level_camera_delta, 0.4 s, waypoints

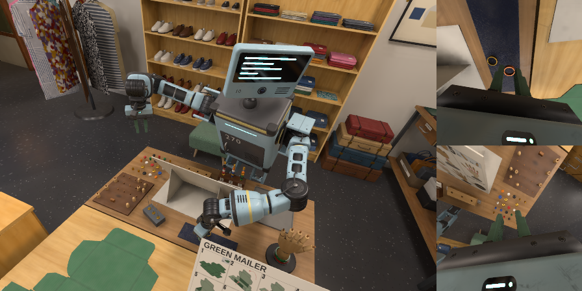R -306 584 845, 0 100 0, -95 0 -32, 26. L 20 874 496, -11 99 7, -64 -1 -77, 22. Base. Camera 1703, 6 60 80, 100 -10 0

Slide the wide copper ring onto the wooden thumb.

R500500500 L565370481507492513478 B500500500
